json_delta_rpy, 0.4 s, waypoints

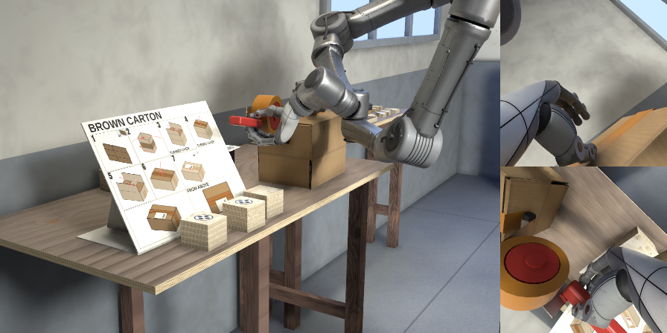R 605 78 214, 95 -30 -1, -4 -9 -99, 18, tips 15 32 134, 25 68 135, 7 64 135, -12 58 130. L 520 -245 223, 59 -56 -58, -43 40 -81, 39, tips 14 -24 134, 25 -79 135, 6 -78 135, -11 -80 131. Base. Camera 238 1618 485, 23 -94 -24, -97 -24 0

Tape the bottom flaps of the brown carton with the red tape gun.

{"right": {"position": {"x": -10.5, "y": -30.4, "z": 52.8}, "rotation": {"roll": 15.0, "pitch": -5.2, "yaw": -0.8}, "grip": 0.03, "thumb": {"thumb_x": -4.9, "thumb_y": 27.3, "thumb_z": -10.0}, "index": {"index_x": -2.4, "index_y": -20.3, "index_z": -8.1}, "middle": {"middle_x": -0.3, "middle_y": -5.5, "middle_z": -2.5}, "ring": {"ring_x": 0.1, "ring_y": -0.9, "ring_z": -0.3}}, "left": {"position": {"x": 0.6, "y": 0.4, "z": -4.7}, "rotation": {"roll": 0.1, "pitch": -0.1, "yaw": 0.1}, "grip": 0.56, "thumb": {"thumb_x": -2.9, "thumb_y": 19.8, "thumb_z": 0.5}, "index": {"index_x": 0.1, "index_y": -0.2, "index_z": -0.3}, "middle": {"middle_x": 0.0, "middle_y": -0.1, "middle_z": 0.1}}}
